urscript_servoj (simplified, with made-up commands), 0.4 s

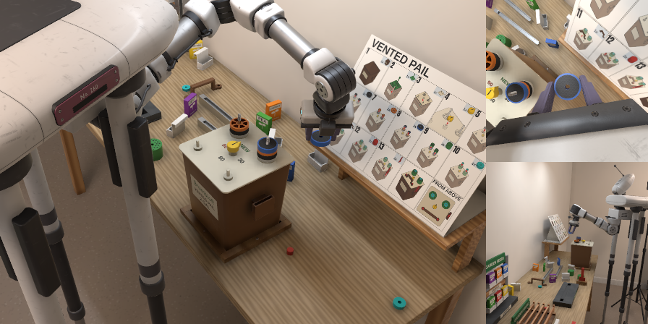R joints 10 114 92 109 82 100 35, 509 -386 315, 36 19 -91, 48 -88 1, 48. Torso joints 681. Base. Camera -485 -723 1117, 66 36 -65, 49 -87 1
servoj([0.1783, 1.9834, 1.6088, 1.8948, 1.4309, 1.7488, 0.6096])
rq_move(144)
set_torso([0.681])
set_base([0.000, 0.000, 0.0000])

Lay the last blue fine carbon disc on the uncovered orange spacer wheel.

servoj([-0.0931, 2.0605, 1.4730, 2.0920, 1.2423, 1.8027, 0.3643])
rq_move(150)
